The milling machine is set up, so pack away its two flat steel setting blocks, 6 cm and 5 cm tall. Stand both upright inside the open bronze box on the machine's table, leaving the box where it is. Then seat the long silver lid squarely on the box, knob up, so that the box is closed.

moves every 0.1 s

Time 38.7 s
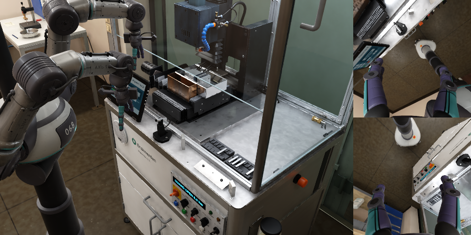C535 R462636446500600500512500599083t500450596i508549597m492549597e428580403 L466619507500600500488500401083t500550596i508451597m492451597e419570478

hold
hold
L504504501500501498500
L509510502500502496500
L514515503499503493500
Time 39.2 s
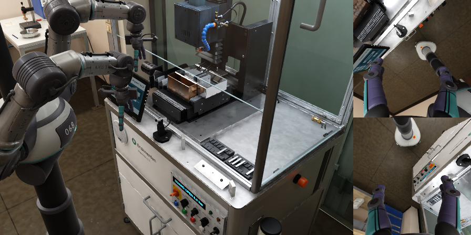C535 R462636446500600500512500599083t500450596i508549597m492549597e428580403 L468621507503600500486500401083t500550596i508451597m492451597e420570479

L520520503499504490500e505500515
L524525502499504488500e506501519
L526528501499504485500e507502520
L527530500499504483500e508503521
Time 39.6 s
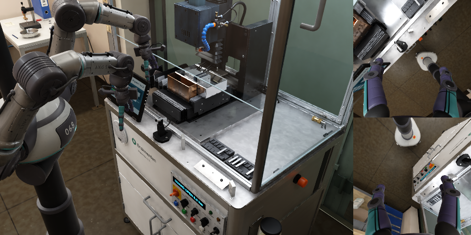C535 R462636446500600500512500599083t500450596i508549597m492549597e428580403 L479632508521598497480501402083t500550596i508451597m492451597e423571487

L528529498499502482500e509505523
L527527496499500481500e509507524
L524524495499499480500e508508525
L521521495500497480500e508509525
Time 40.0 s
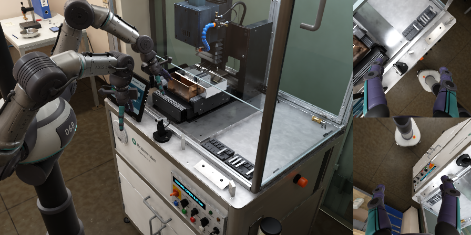C535 R462636446500600500512500599083t500450596i508549597m492549597e428580403 L491644506548588495480505402083t500550596i508451597m492451597e427574497

L518517496501495481500
L514512497501494483500
L509508498501493485500
L506505499502492486500
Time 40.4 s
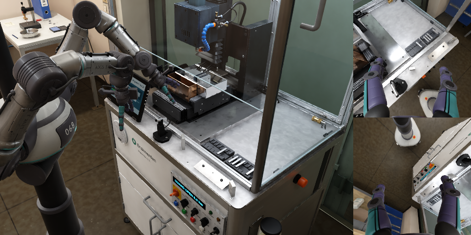C535 R462636446500600500512500599083t500450596i508549597m492549597e428580403 L498650505569572501491510401083t500550596i508451597m492451597e430578507

L504503500502493488500e504509516
L502502501501494491500e502509515
L500501502501495494500
L499500501501497496500
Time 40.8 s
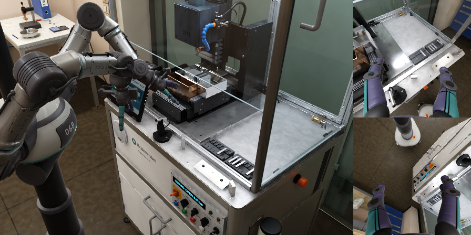C535 R462636446500600500512500599083t500450596i508549597m492549597e428580403 L499651506578562510502513401083t500550596i508451597m492451597e431582513

L500499500501498498500e500502504
Le500501503
hold
hold
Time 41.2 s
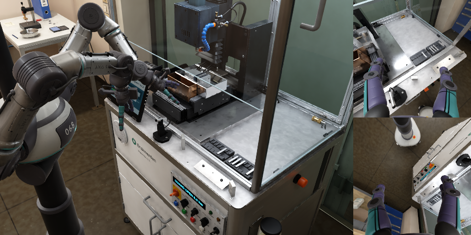C535 R462636446500600500512500599083t500450596i508549597m492549597e428580403 L499650506579560511504513401083t500550596i508451597m492451597e431583514

hold
R499503500e500503500 L500503500e500503500
R499508500e500508500 L500508500e500508500
R500513500e500514500 L500514500e499514500
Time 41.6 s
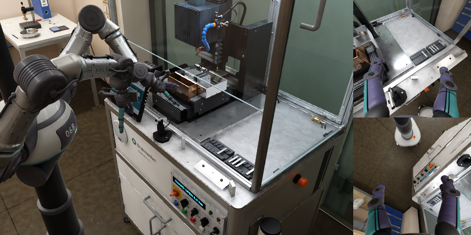C535 R461638446500600500512500599083t500450596i508549597m492549597e428582403 L499653506579560511504513401083t500550596i508451597m492451597e431584514

R500518500e500519500 L499519500e500519500
R500524500e501521500 L499523500e501522501
R500525500e501521500 L500524500e502523502
R500523499e500520500 L500523500e502523502
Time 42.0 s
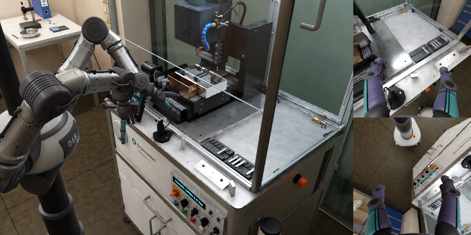C535 R462648446500600500512500599083t500450596i508549597m492549597e428591404 L499662506579560511504513401083t500550596i508451597m492451597e432594514

R500521499e500520500 L500521500e501521501
R499518500e500520500 L500518499e499519499
R499518500e500520500 L500518499e499519499
R500520500e500520500 L499520500e500520500
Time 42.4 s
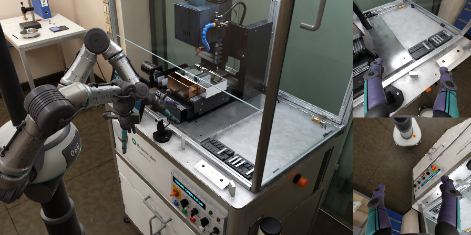C535 R462658446500600500512500599083t500450596i508549597m492549597e428600404 L499672506579560511504513401083t500550596i508451597m492451597e432603514

R500520500e500520500 L499520500e500520501
R500520500e500520500 L500520500e500520501
R500520500e500520500 L500519500e500520500
R499519500e500520500 L500519500e500519499
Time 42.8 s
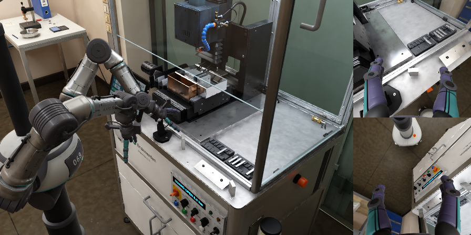C535 R462666446500600500512500599083t500450596i508549597m492549597e428609404 L499681506579560511504513401083t500550596i508451597m492451597e432612515

R499519500e500520500 L500519500e500520499
R500519499e499520500 L500519500e499520500
R500519499e500520500 L500520500e499520500
R500519500e500520500 L499519500e499520499
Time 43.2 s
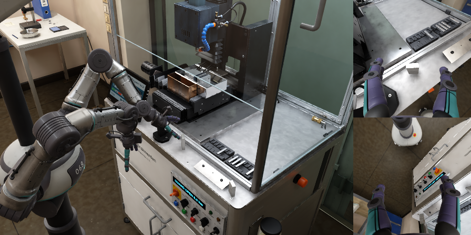C535 R462676446500600500512500599083t500450596i508549597m492549597e428618404 L499691506579560511504513401083t500550596i508451597m492451597e432621515

R500516500e499520500 L499516500e497517498
R499511500e499516499 L500511500e497513497
Le498506498
R500501500
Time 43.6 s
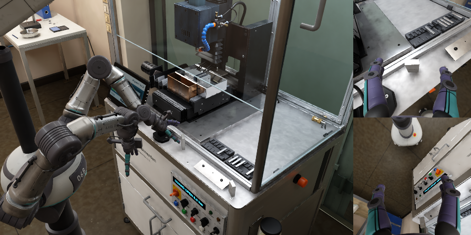C535 R461679446500600500512500599083t500450596i508549597m492549597e428625403 L499694506579560511504513401083t500550596i508451597m492451597e431627514

hold
hold
hold
L505506501t500497500i500503500m500503500
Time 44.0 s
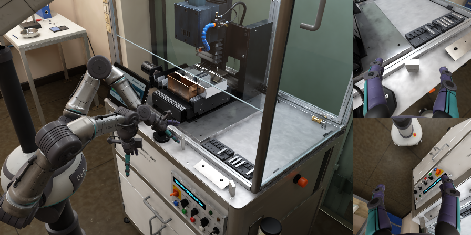C535 R462680446500600500512500599083t500450596i508549597m492549597e428624403 L499695506579560511504513401083t500550596i508451597m492451597e431627514

L511511502t500494500i500506500m500506500
L513513502t500491500i500509500m500509500
L512511502t500490500i500510500m500510500
L507506502t500490500i500511500m500511500
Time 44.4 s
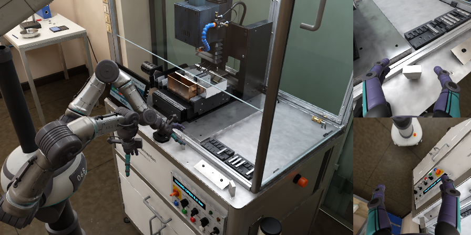C535 R462680446500600500512500599083t500450596i508549597m492549597e428624403 L505700507579560511504513401066t500539596i508462597m492462597e437631515

L502502500t500492500i500511500m500511500
Lt500494500i500510500m500510500
Lt500495500i500504500m500504500
Lt500494500i500504500m500504500
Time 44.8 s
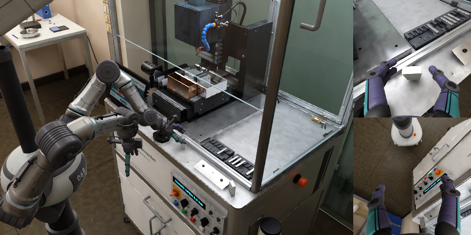C535 R462680446500600500512500599083t500450596i508549597m492549597e428624403 L505700507579560511504513401049t500531596i508471597m492471597e437632515

Lt500501500i500503500m500503500
Lt500490499i500513498m500513498
Lt500501500i500501500m500501500
Lt500498500i500499500m500499500
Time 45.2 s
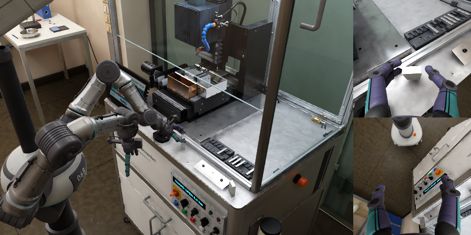C535 R462680446500600500512500599083t500450596i508549597m492549597e428624403 L505700507579560511504513401036t500526596i508479596m492479596e437632515

Lt500498500i500500501m500500501
Lt500496500i500505500m500505500
Lt500495500
Lt500495500i500505500m500505500
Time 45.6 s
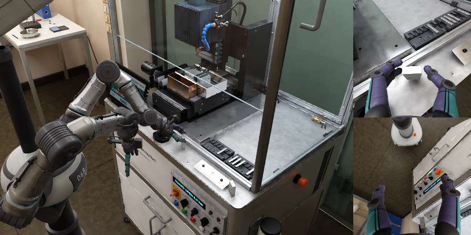C535 R462680446500600500512500599083t500450596i508549597m492549597e428624403 L505700507579560511504513401032t500524596i508480597m492480597e437632515

Lt500494500i500505500m500505500
Lt500494500i500505500m500505500
Lt500494500i500505500m500500499
Lt500499500i500505500
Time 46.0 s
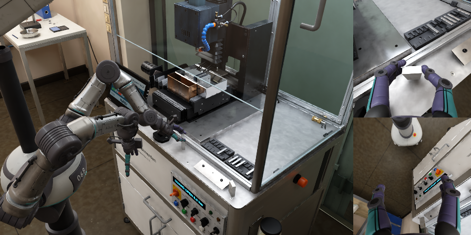C535 R462680446500600500512500599083t500450596i508549597m492549597e428624403 L505700507579560511504513401024t500519597i508486597m492481597e437632515

Lt500500499i500505500
Li500506500
Li500506500m500500501
Li500506500
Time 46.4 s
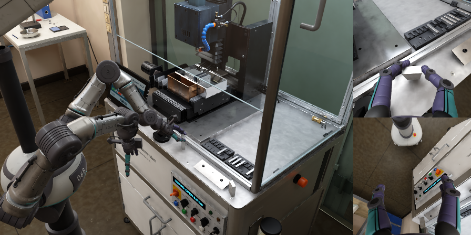C535 R462680446500600500512500599083t500450596i508549597m492549597e428624403 L505700507579560511504513401022t500520596i508492597m492480597e437632515

Li500506500
Lt500497499i500504499m500503499
Lt500489497i500507496m500509497
Lt500486496i500509495m500512497
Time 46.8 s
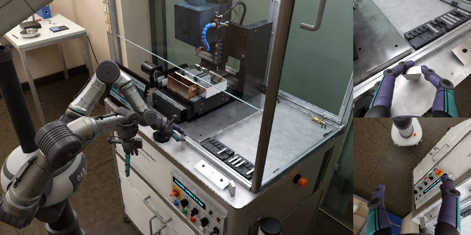C535 R462680446500600500512500599083t500450596i508549597m492549597e428624403 L505700507579560511504513401016t500517595i508499595m492481597e437632515

Lt500490497i500505497m500509498
Lt500490497i500501500m500512497
Lt500489496m500514496
Lt500488496m500515496
Lm500516495
Lt500487495i500501500
R499500497 L500497501m500517495
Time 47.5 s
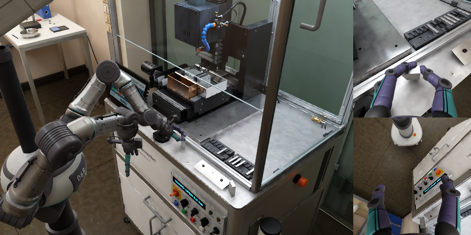C535 R461680446500600500512500599083t500450596i508549597m492549597e428624403 L505700507579560511504513401013t500516595i508502594m492480597e437632515

R496499479 L500483501t500486495
R492499460 L501468502500499499500m500518494
R490499452 L504463509501496496500t500485494i500502500m500519494
R490500452 L509464519502492493500t500484493i500503499m500521493
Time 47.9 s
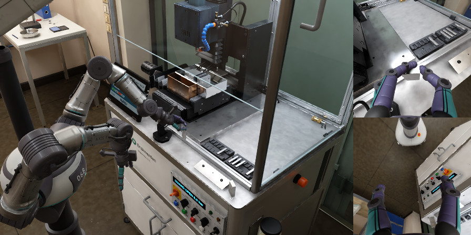C535 R458680429500600500512500599083t500450596i508549597m492549597e423621391 L506687510581557515509514401013t500515595i508502594m492480597e432626510

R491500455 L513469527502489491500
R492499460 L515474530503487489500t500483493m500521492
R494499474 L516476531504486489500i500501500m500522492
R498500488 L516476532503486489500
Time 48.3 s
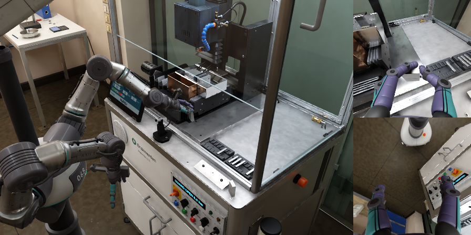C535 R455680414500600500512500599083t500450596i508549597m492549597e417620378 L513675524584543534531515406012t500515595i508503594m492480597e432624508

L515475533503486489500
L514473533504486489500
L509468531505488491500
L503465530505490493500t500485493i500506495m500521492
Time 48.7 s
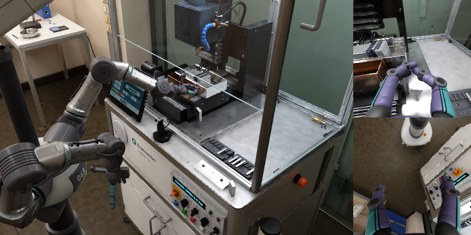C535 R455680414500600500512500599083t500450596i508549597m492549597e417620377 L519662538581528552550514415000t500504591i508502595m492497592e435625506

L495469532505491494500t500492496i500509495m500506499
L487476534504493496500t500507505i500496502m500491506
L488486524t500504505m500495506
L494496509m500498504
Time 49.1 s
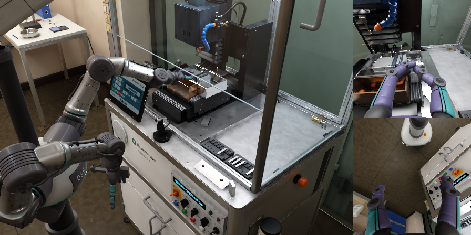C535 R455680414500600500512500599083t500450596i508549597m492549597e417620377 L515653550577522560558515420000t500507595i508500596m492493597e433624507

Lt500498502m500503501
Lt500496501m500505500
Lt500496499
L502506492498498502500t500499500i500498501m500499500
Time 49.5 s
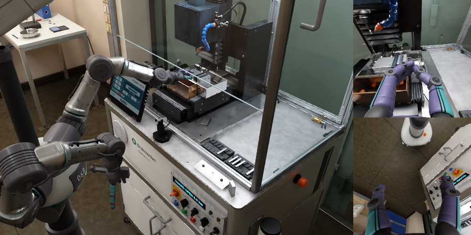C535 R455680414500600500512500599083t500450596i508549597m492549597e417620377 L515654550577522560558515420000t500504596i508498597m492497597e432624507

L505518478496494504500t500511501i500488502m500489501
L508527468494492506500t500522501i500481501m500478501
L509529466493491507500t500523499i500476499m500477499
L509531470493491507500
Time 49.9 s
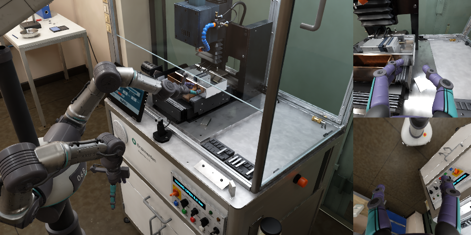C535 R455680414500600500512500599083t500450596i508549597m492549597e417620377 L518666537566535566566514426036t500525597i508478598m492477598e441626493

L510534477493491507500
L510536486493491507500
L509537494493492507500m500498500
L509537499493492507500t500501500i500499500
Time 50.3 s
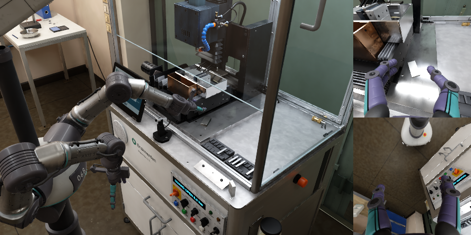C535 R455680414500600500512500599083t500450596i508549597m492549597e417620377 L522682531553548570574515434047t500529596i508471597m492471597e450635490

L510536502494492506500
L510535503495492506500
L509534503495493506500
L506526502495495504500
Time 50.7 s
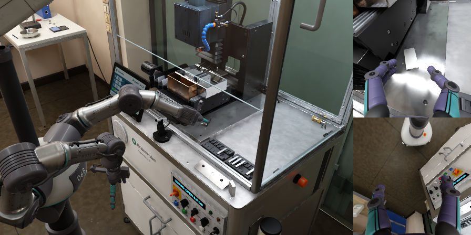C535 R455680414500600500512500599083t500450596i508549597m492549597e417620377 L526698532540559571579517442048t500530596i508471597m492471597e458649495

L503514501497497502500
L501505500
hold
hold
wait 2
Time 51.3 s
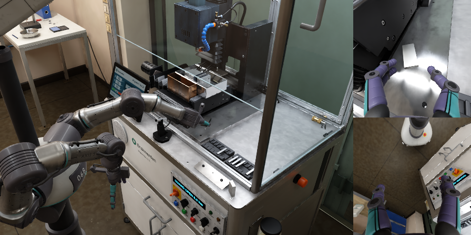C535 R455680414500600500512500599083t500450596i508549597m492549597e417620377 L527700532538560570580516443048t500530596i508471597m492471597e460653496

hold
L501504503500499500500t500496500i500503500m500504500
L502508507m500503500
L503510508500499500500t500490499i500508499m500508499
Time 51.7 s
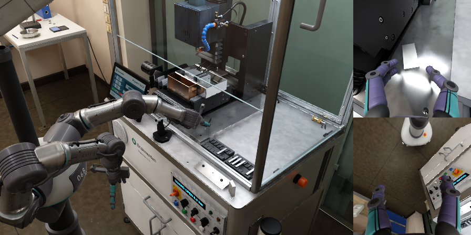C535 R455680414500600500512500599083t500450596i508549597m492549597e417620377 L527703534537560571581517443042t500527596i508473597m492473597e460655496

L503510507500499500500t500499500i500502500m500502500
L502510507500499500500
L502509506500499500500
L501505504
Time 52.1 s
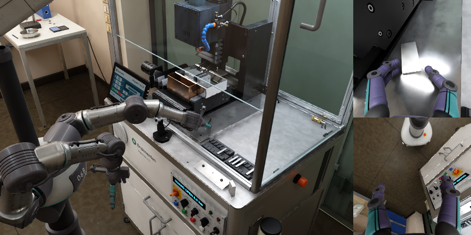C535 R455680414500600500512500599083t500450596i508549597m492549597e417620377 L529707537536560571582516445039t500525596i508475597m492475597e461662498

L500502502
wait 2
Lt500499501i500502500m500502500
Lt500495500i500505500m500505500
hold
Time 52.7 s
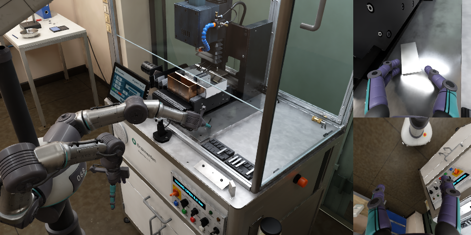C535 R455680414500600500512500599083t500450596i508549597m492549597e417620377 L529707537536560571582516445037t500525596i508477597m492477597e461662498

Lt500495500i500505500m500505500
Lt500495500i500505500m500505500
Li500505500m500505500
Lt500496500i500505500m500499500
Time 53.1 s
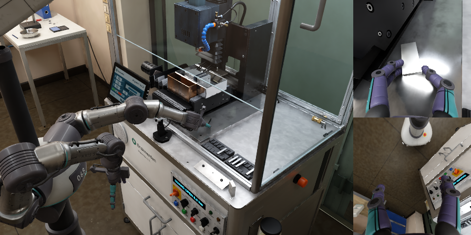C535 R455680414500600500512500599083t500450596i508549597m492549597e417620377 L529707537536560571582516445027t500520596i508483597m492481597e461662498

Lt500501500i500505500m500499500
Lt500501500i500505500
Li500505500
Li500506500
hold
Li500507499
Li500507499
Li500508499
hold
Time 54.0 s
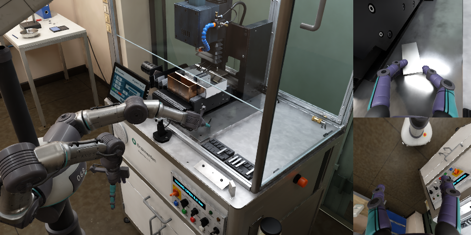C535 R455680414500600500512500599083t500450596i508549597m492549597e417620377 L528707538536560571582517445026t500521596i508488598m492480597e461662498

Li500508499
Li500509499
hold
Lt500499500i500506498m500501500
Lt500494499i500509496m500505499
Lt500491498i500511495m500507498
hold
Lt500491498m500506499
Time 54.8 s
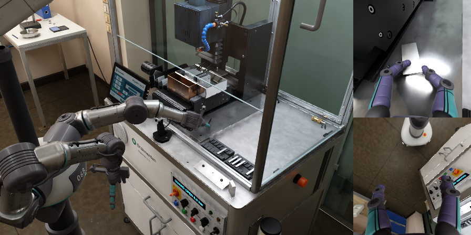C535 R455680414500600500512500599083t500450596i508549597m492549597e417620377 L528706537536560571582517445020t500519596i508494597m492482596e461662498

Li500506498m500507498
Li500504499
Lm500508498
L500501500500500500500
L500497500501501499500
L499492500502502498500
